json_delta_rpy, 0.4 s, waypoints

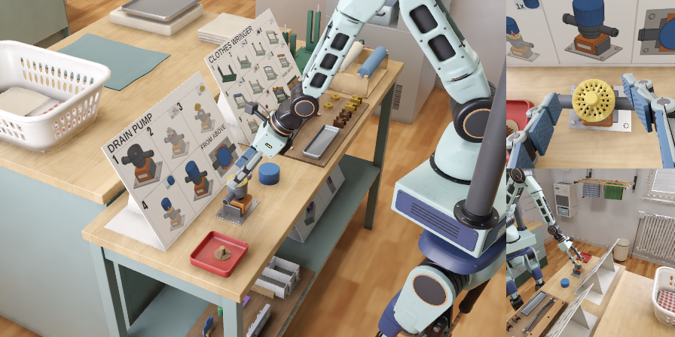R 468 297 126, 47 32 -83, 56 -83 0, 76. Camera -443 1108 1051, 58 -55 -60, -69 -73 0

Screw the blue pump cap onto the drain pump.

{"arm": {"position": {"x": -0.6, "y": -0.6, "z": 11.0}}}
